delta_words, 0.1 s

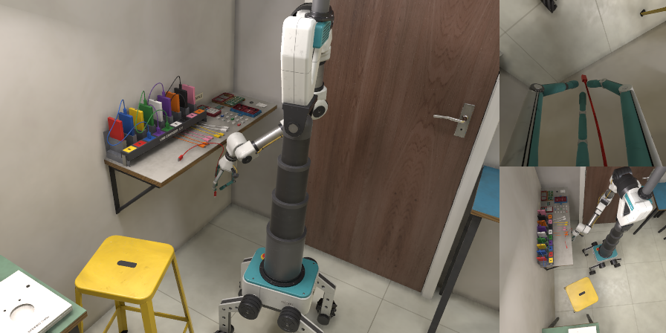R -108 1149 1689, -31 93 19, -95 -31 0, 20, tips 0 -16 200, 14 8 200, -14 8 199. Base. Camera 1737, 2 52 85, 100 -4 0

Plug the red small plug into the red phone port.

R right 0 close 1t500500500i500500500m500500500
